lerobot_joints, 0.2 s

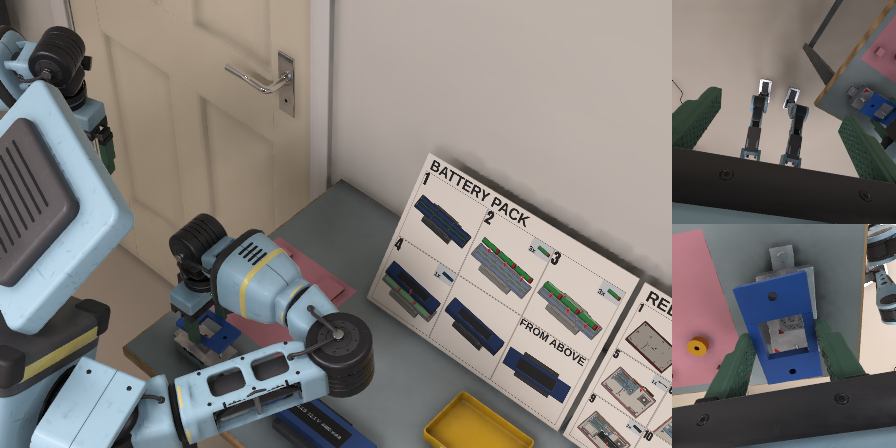R joints 129 52 -93 128 -83 90 0, 400 -205 927, 0 0 -100, -97 24 0, 56. L joints 141 17 -73 85 -70 114 -104, 466 60 1155, 0 0 -100, 0 -100 0, 110. Torso joints 370. Base. Camera -590 -871 2437, 63 27 -73, 42 -91 2
{"right_j1.pos": 128.7, "right_j2.pos": 51.8, "right_j3.pos": -93.4, "right_j4.pos": 128.1, "right_j5.pos": -83.4, "right_j6.pos": 89.6, "right_j7.pos": -0.3, "right_grip.pos": 51, "left_j1.pos": 141.2, "left_j2.pos": 17.0, "left_j3.pos": -72.6, "left_j4.pos": 85.4, "left_j5.pos": -69.8, "left_j6.pos": 114.0, "left_j7.pos": -104.1, "left_grip.pos": 100, "t1.pos": 369.9, "forward.pos": 0.0, "left.pos": 0.0, "turn_left.pos": 0.0}

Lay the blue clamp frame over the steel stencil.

{"right_j1.pos": 128.0, "right_j2.pos": 51.4, "right_j3.pos": -93.7, "right_j4.pos": 129.4, "right_j5.pos": -84.3, "right_j6.pos": 89.0, "right_j7.pos": 4.4, "right_grip.pos": 45, "left_j1.pos": 141.2, "left_j2.pos": 17.0, "left_j3.pos": -72.6, "left_j4.pos": 85.4, "left_j5.pos": -69.8, "left_j6.pos": 114.0, "left_j7.pos": -104.1, "left_grip.pos": 100, "t1.pos": 369.9, "forward.pos": 0.0, "left.pos": 0.0, "turn_left.pos": 0.0}
